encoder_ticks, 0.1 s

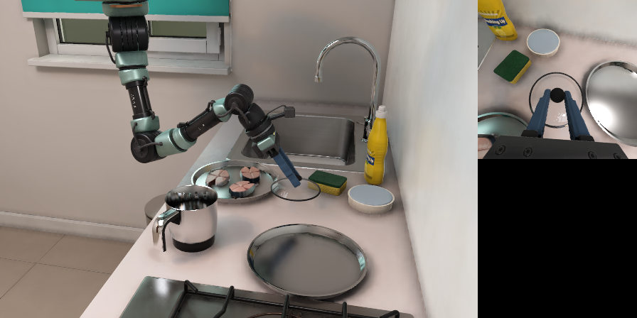R joints 61 17 -45 116 23 -93 169, 522 -111 96, 57 6 -82, 10 -99 0, 27. Torso joints 679. Camera 606 -1124 603, -20 89 -41, 98 22 -1
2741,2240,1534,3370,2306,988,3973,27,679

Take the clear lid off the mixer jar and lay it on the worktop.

2747,2185,1530,3325,2273,1064,3924,0,679
